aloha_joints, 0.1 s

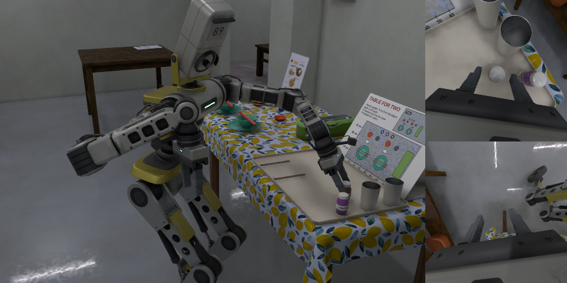R joints 118 99 -90 130 -80 112 -26, 270 -399 202, 8 -5 -100, -84 53 -9, 56. L joints 83 19 -90 80 -124 73 66, 595 59 62, 50 0 -87, 0 -100 0, 62. Torso joints 295. Base. Camera 758 -1217 714, -43 82 -37, 89 46 -1
[1.443, 0.335, -1.574, 1.400, -2.161, 1.271, 1.153, 0.57, 2.060, 1.728, -1.566, 2.264, -1.394, 1.948, -0.456, 0.51, 0.295, 0.000, 0.000, 0.000]

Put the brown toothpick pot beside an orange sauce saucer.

[1.413, 0.320, -1.582, 1.357, -2.174, 1.240, 1.150, 0.57, 2.060, 1.728, -1.566, 2.264, -1.394, 1.948, -0.456, 0.51, 0.295, 0.000, 0.000, 0.000]
